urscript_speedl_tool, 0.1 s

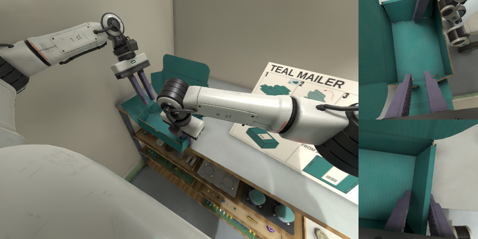R 32 401 282, 17 96 24, 81 0 -59, 32. L -132 310 421, 31 93 -19, -59 3 -81, 26. Base. Head 28 46. Camera 1225, 0 72 70, 100 0 0

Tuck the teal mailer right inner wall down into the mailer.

speedl(in_tool([0.001, 0.001, -0.004, 0.00, 0.00, 0.00]), a=5) # right
rq_move(199) # right
speedl(in_tool([0.000, 0.000, 0.000, 0.00, 0.00, 0.00]), a=5) # left
rq_move(204) # left
set_base([0.000, 0.000, 0.00])
set_head([0.00, 0.00])
